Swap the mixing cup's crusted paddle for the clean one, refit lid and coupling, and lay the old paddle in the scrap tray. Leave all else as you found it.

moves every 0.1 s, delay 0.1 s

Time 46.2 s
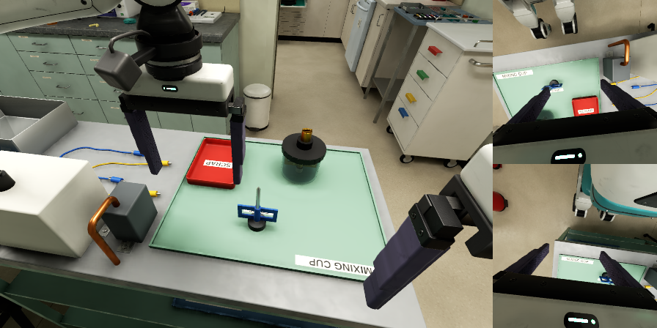C543 R546563270500600500401500516128e612484235 L478570322500600500401500516128e406513303

hold
B500500506
B500500520
L499500500 B500500538
B500500552
R499500501 B500500558
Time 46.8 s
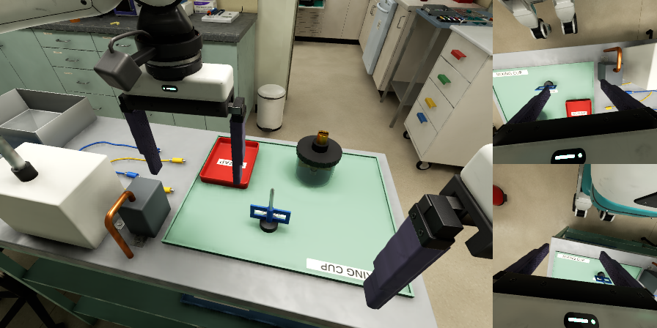C543 R546563270500600500401500516128e612484235 L478570322500600500401500516128e406513303

L499500500 B500500556
R500500500 B500500546
B500500530
L501500500
R501500499 L502500500
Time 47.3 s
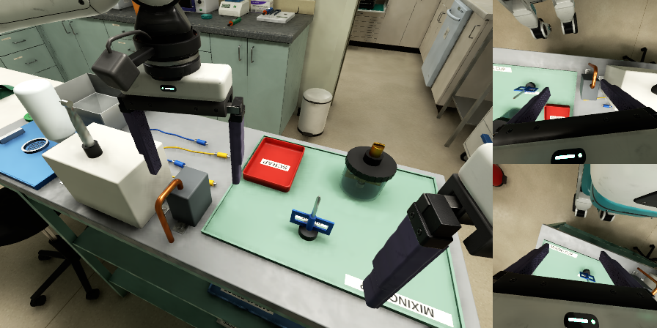C543 R546563270500600500401500516128e612484235 L478570322500600500401500516128e406513303

hold
hold
hold
hold
R500500501500500501500
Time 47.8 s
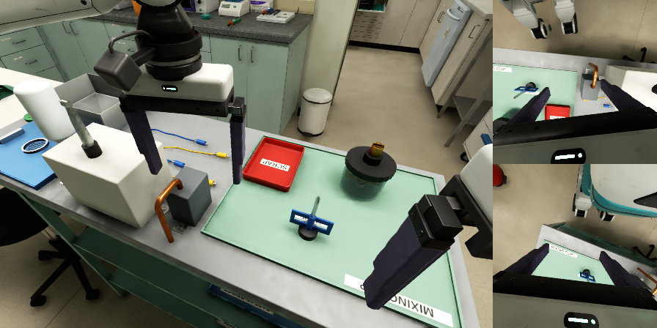C543 R546563270500600500401500516128e612484235 L478570322500600500401500516128e406513303

R501500502501501502500
R502500504501502504500
R503500507502502507500
R503499509502503509500
R504500510503504510500
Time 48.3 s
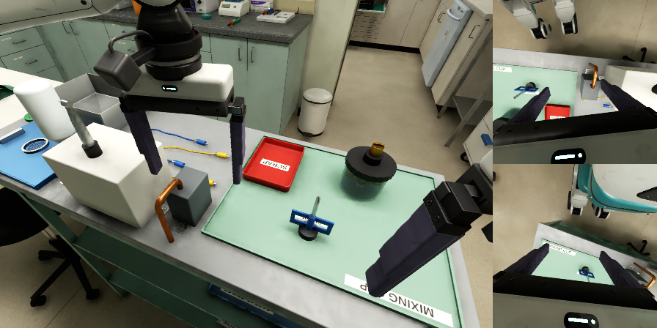C543 R547562273490599503403489520128e618490231 L478570322500600500401500516128e406513303

R505500512504505512500
R507501512504506513500
R508502513504506514500
R508502514505506515500
R509503514505507515500
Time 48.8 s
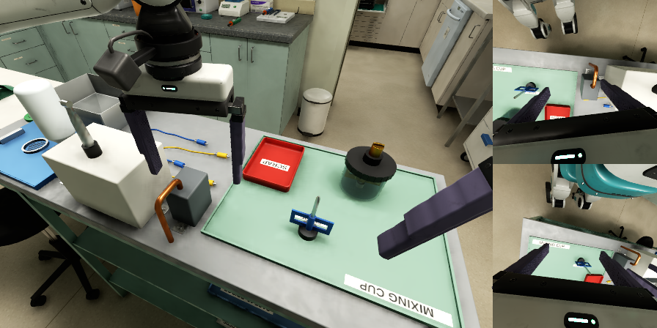C543 R551563280465593513411463528128e630509221 L478570322500600500401500516128e406513303

R509504513505508516500
R509505513505508516500
R509506512505508515500
R509507511505508514500
R508507510505508513500
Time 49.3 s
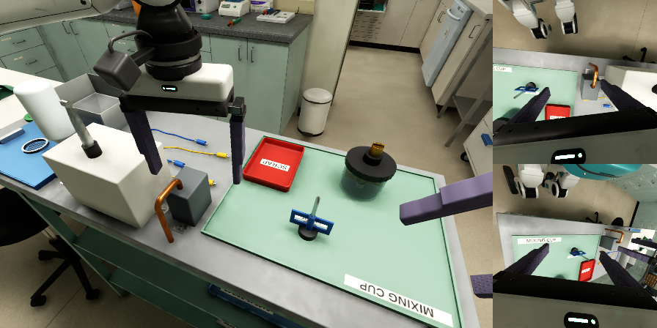C543 R556566287443577528431436535128e634535207 L478570322500600500401500516128e406513303

R507507509505508512500
R506507507504507511500
R505507506503506510500e491536483
R504506506503506508500
R503505504503505507500
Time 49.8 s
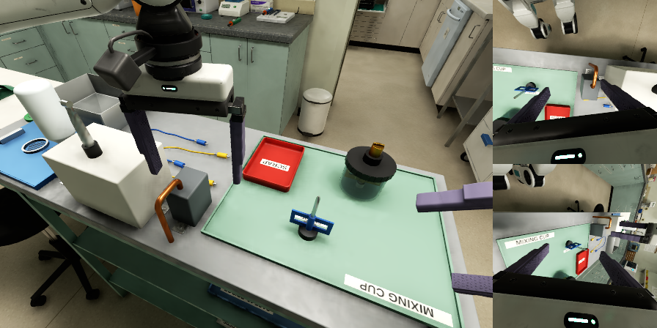C543 R559570291433561541451421537128e629555197 L478570322500600500401500516128e406513303

R502504502502503505500
R501503502501502503500
hold
hold
hold
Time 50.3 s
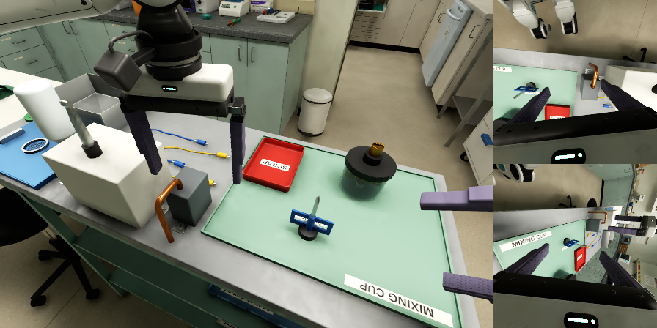C543 R560571291431557545457418537128e627560194 L478570322500600500401500516128e406513303

R500499500500500501500
R499497501501500502500
R497495503501500503500
R495491504501500505500e500504503
R493487506501501508500e499507504
R492484508502501510500e499506504
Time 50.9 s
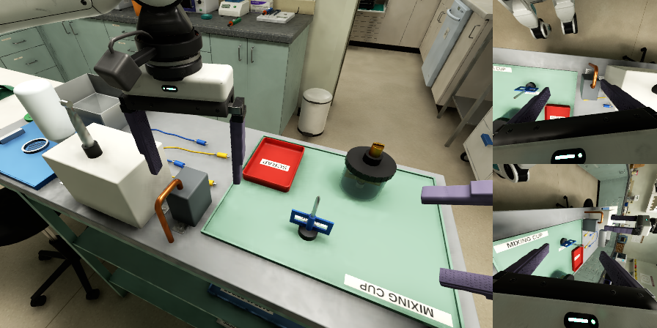C543 R558568293428551546462415536128e627561195 L478570322500600500401500516128e406513303

R491480509503500512500e499506506
R491476511503500514500e499507507
R491472512503501516500e498509508
R492468514503501517500
R494464515503501519500
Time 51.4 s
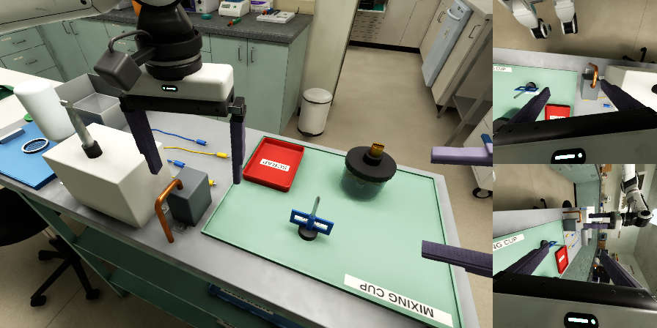C543 R553555299418529549486406532128e627565199 L478570322500600500401500516128e406513303

R497462517502502521500
R500459519502502522500e499509514
R503457521502503523500e499507515
R507457523500503524500e499508517
R511458526499503525500e499508518
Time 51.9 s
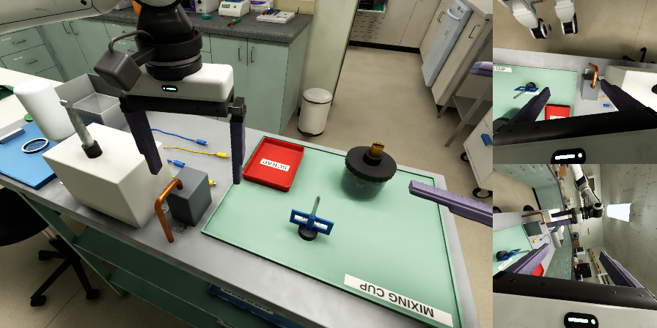C543 R553533309415493552525407528128e627569208 L478570322500600500401500516128e406513303

R515459529498504526500e499505520
R518462532496505526500e498505522
R521467535494505525500e498504524
R522472538492504525500e498501525
R522478542490504524500e498499526
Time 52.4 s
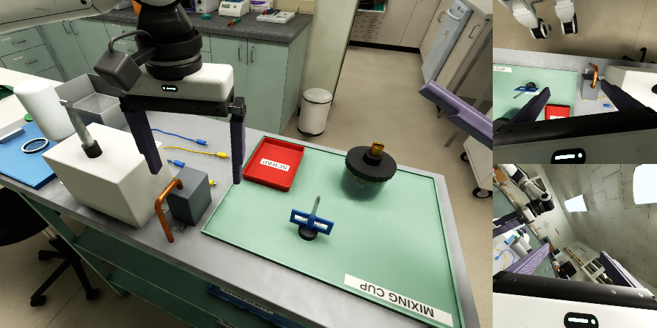C543 R563512326431459560567433531128e626570221 L478570322500600500401500516128e406513303

R521485545488504522500e498497527
R519492548486504521500e499494527
R515500549484505520500e499491527
R511507550481504517500
R507514550479504514500
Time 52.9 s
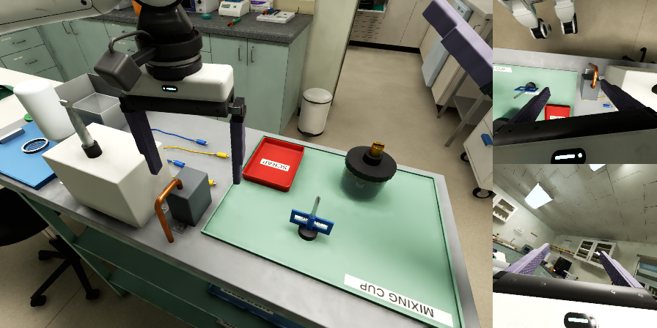C543 R572507352455454576589474537128e625566236 L478570322500600500401500516128e406513303

R504519548478504512500
R501525545477503511500e497481525
R499530540476503508500e497479523
R496534535476503505500e497476522
R497535529476504503500
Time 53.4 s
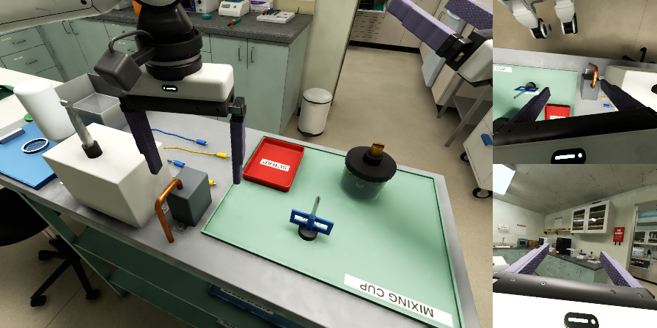C543 R573520377466482592593509535128e624555250 L478570322500600500401500516128e406513303

R498536523475504502500
R500535517475504500500e497467516
R502533510476504499500e497466513
R506531503476505499500e496468511
R509528498477505498500e495468508 Le500499500
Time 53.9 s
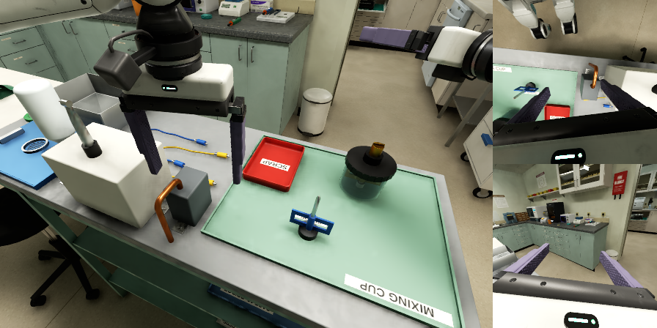C543 R573539387474524593595524520128e622538258 L478570322500600500401500516128e406513303

R513524493478505497500e495469507
R516520489479505498500e495467504
R518516485479507499500e494468503
R521512481478509500500e492470504
R521510478477512501500e490472505
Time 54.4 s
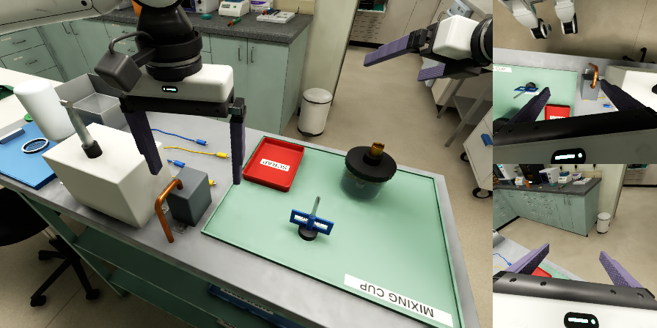C543 R582551381485561578597525499128e619522260 L478570322500600500401500516128e406513303

R520507477478514502500e488475506
R516504477480515503500e488480506
R512501479483516503500
R509500481485516503500
R506500482487515503500
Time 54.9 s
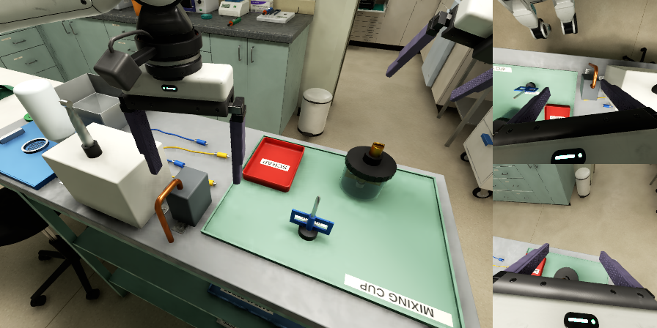C543 R591553369499585553590524463128e613511264 L478570322500600500401500516128e406513303

R504500484489513502500
R503499486491512501500
R502498487492511501500
R502498489493509501500e493500507
R501499491494507501500
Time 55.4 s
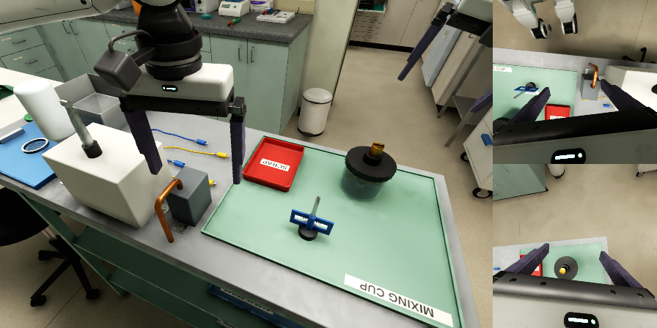C543 R593552361506593536578518440128e608509267 L478570322500600500401500516128e406513303

R501500493496505501500
R500499496498503500500
R500499498499502500500
hold
hold
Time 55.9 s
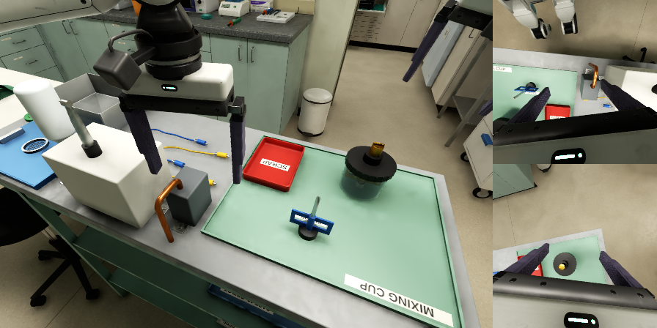C543 R593552358507595530573516433128e607508268 L478570322500600500401500516128e406513303

R494506498498510503460
R486512496496522507460
R475522493493532510460
R467530490490538511500
R463534489487542510460e477509521
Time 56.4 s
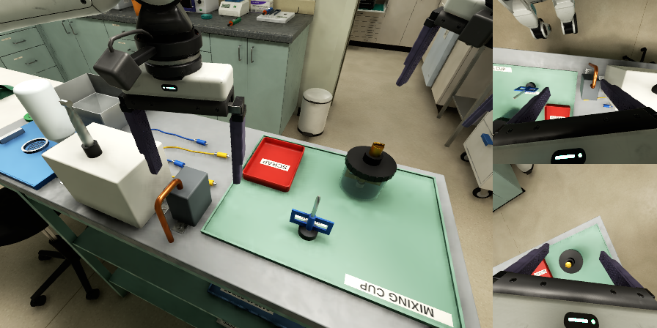C543 R585559356506598520541516410114e602511274 L478570322500600500401500516128e406513303

R463532489487542509460e476508521
R472524492490536506460e481507515
R483515494494527503500
R492506497497515501500
hold
